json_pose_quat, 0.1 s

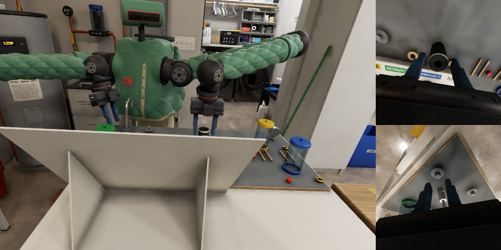R 492 75 972, 8 29 -95, -97 26 0, 28. L 493 446 990, 0 0 -100, -26 97 0, 54. Base. Camera 1135 521 1314, -88 -19 -43, -24 97 6
{"right": {"position": [0.492, 0.075, 0.972], "rotation": [0.123, -0.602, 0.784, 0.092], "gripper": 0.028}, "left": {"position": [0.493, 0.446, 0.990], "rotation": [0.001, -0.130, 0.991, 0.001], "gripper": 0.054}, "base": [0.000, 0.000, 0.000]}

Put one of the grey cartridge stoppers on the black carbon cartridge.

{"left": {"position": [0.494, 0.446, 0.988], "rotation": [0.001, -0.130, 0.992, 0.001]}}
